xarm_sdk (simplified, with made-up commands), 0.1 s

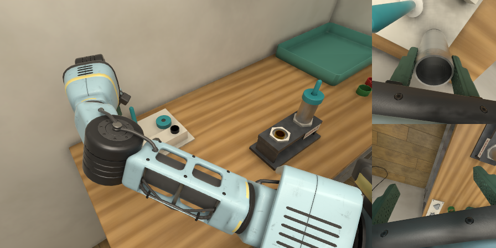R 432 7 400, 0 0 -100, 0 100 0, 110. L 255 800 94, 0 0 -100, -98 22 0, 47. Base. Camera -130 334 643, 62 32 -71, 42 -91 -4
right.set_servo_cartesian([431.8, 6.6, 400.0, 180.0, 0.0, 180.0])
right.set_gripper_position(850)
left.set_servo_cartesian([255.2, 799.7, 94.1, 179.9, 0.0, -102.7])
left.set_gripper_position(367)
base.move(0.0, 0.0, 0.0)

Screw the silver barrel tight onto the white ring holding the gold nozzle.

left.set_servo_cartesian([254.4, 799.0, 107.1, 179.9, 0.0, -102.2])
left.set_gripper_position(280)
base.move(0.0, -0.1, 0.0)
